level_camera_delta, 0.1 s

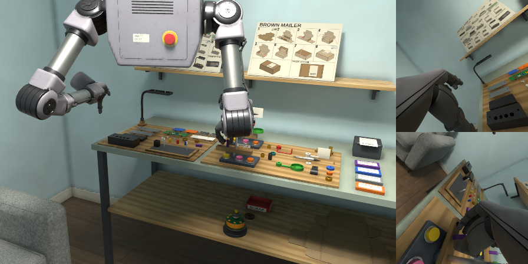R 142 504 1453, 26 92 30, -83 5 56, 21, tips 15 29 125, 22 65 126, 5 65 125, -11 40 66, -27 38 59. L -421 347 1512, 3 86 50, -5 50 -86, 96, tips 15 12 123, 26 -105 124, 5 -106 125, -16 -106 122, -40 -102 103. Base. Camera 1377, 1 30 95, 100 -2 0

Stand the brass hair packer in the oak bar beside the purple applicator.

R500496500500500500501t500499500i500500500m500501500r500500500l500500500 Lt500500500m500500500l500500500 B500500500
